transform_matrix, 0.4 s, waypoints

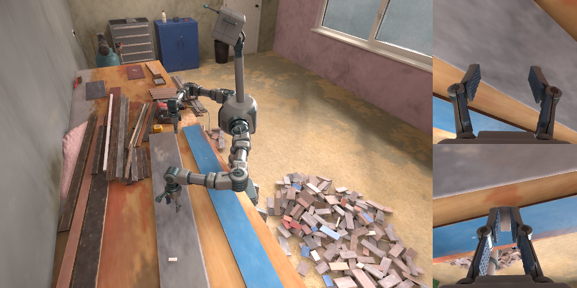R 443 -127 923, -1 -1 -100, -1 -100 1, 15. L 447 515 876, 8 6 -100, 67 -75 1, 68. Base. Camera 307 1386 1950, -8 -79 -61, -99 10 0
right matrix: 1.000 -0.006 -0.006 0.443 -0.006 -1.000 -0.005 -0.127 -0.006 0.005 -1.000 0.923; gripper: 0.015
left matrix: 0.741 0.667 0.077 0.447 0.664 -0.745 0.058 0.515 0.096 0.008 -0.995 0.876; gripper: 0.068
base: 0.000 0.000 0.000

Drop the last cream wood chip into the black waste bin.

right matrix: 1.000 -0.006 -0.007 0.443 -0.006 -1.000 -0.005 -0.127 -0.007 0.005 -1.000 0.922; gripper: 0.000
left matrix: 0.382 0.922 0.063 0.452 0.910 -0.387 0.145 0.656 0.159 0.002 -0.987 0.848
